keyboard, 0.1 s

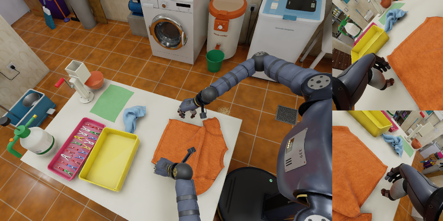R 5 938 543, 0 100 0, -98 0 18, 30, tips 15 24 125, 21 69 125, 4 69 125, -13 70 121, -27 72 109. L -106 938 257, 1 100 0, 84 0 -53, 30, tips 15 -24 124, 21 -69 125, 4 -69 125, -13 -70 121, -28 -72 109. Base. Camera 1879, -10 84 53, 99 12 0

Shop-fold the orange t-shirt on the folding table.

R> a13 f1 w1 e2 L> a9 f1 w7 q1
